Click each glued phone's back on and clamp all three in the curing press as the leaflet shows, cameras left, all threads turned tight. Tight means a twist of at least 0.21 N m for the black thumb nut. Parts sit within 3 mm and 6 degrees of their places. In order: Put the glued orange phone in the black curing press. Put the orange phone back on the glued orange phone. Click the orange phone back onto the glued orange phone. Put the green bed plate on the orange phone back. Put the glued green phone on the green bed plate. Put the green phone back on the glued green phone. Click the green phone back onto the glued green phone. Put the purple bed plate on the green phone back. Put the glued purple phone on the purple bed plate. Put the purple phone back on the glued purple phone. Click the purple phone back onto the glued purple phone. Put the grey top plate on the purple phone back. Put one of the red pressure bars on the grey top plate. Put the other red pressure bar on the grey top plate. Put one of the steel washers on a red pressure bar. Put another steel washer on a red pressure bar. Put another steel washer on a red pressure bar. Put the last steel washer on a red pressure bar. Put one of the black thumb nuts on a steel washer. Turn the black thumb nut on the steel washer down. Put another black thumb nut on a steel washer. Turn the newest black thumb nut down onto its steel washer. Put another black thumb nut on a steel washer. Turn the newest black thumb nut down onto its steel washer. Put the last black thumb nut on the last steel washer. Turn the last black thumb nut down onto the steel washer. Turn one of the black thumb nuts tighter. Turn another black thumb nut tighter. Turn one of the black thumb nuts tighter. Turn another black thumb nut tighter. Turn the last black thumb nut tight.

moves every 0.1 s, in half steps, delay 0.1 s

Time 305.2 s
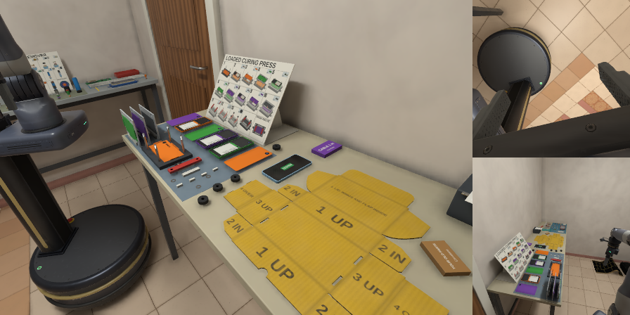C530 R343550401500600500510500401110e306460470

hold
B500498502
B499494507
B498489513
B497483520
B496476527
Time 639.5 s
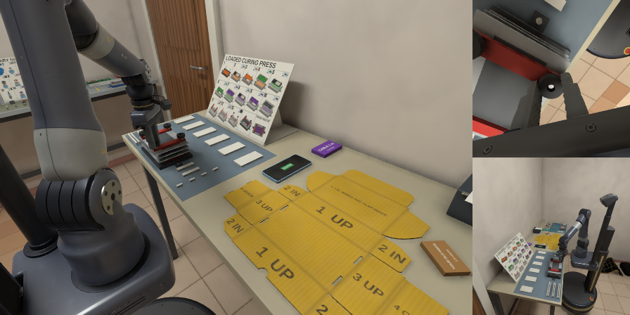C530 R430592429500600500478500402026e427483362

R500500497500616500500
R500500497500616500500
R500500497500610500500
R500500497500568500500
R500500497500524500500
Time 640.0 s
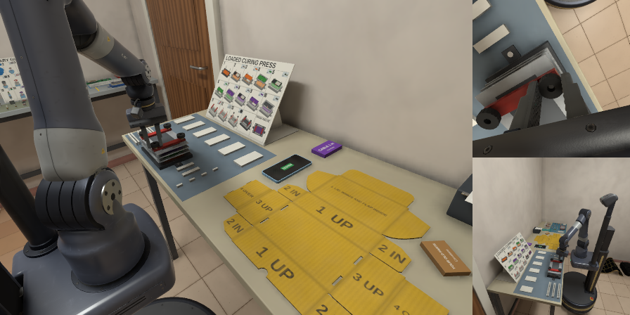C530 R430592429500600501408500462026e427483362

R500500497500504500500
hold
R500500497500500500510
R500500497500500500507
hold
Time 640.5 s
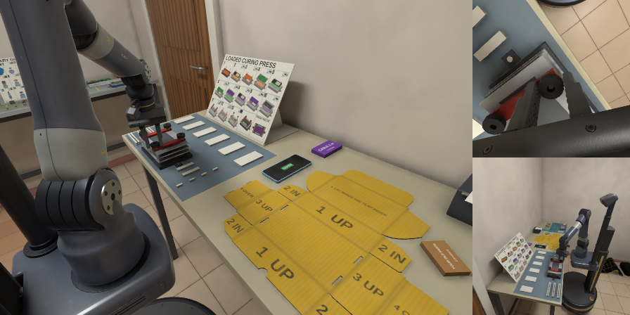C530 R430592429500600500404500472035e427483362

hold
R501498498500492500500
R501498498500452500500
R501498498500408500500
R501500498500388500500
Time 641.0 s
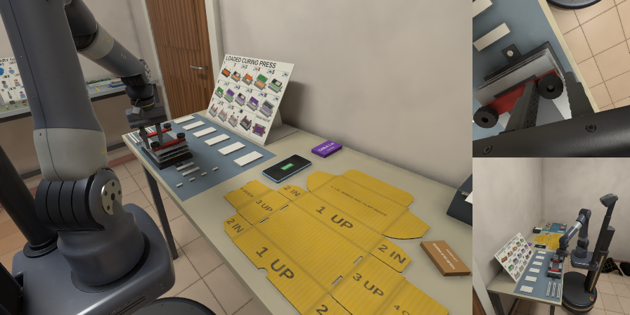C530 R430592429500600500414500450033e427483362

R501500498500384500500
R501500498500382500500
R501498498500384500500
R501498498500384500500
R501498498500384500500
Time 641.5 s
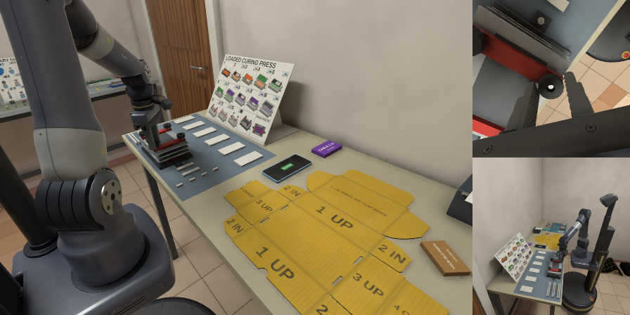C530 R430592429500600500493500400033e427483362

R501500498500382500500
R501500498500384500500
R500500497500384500500
R500498497500384500500
R501498498500382500500
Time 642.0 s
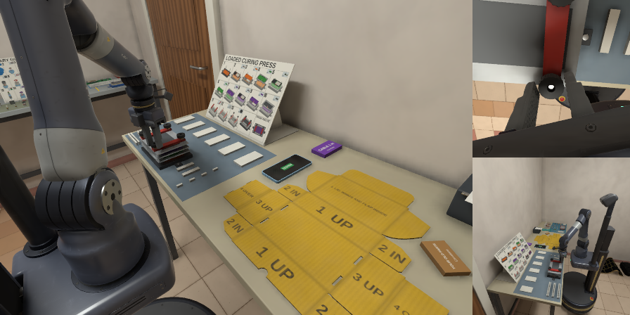C530 R430592429501600500585500448033e427483362

R501498498500384500500
R501500498500384500500
R501500498500384500500
R501500498500384500500
R501498498500382500500
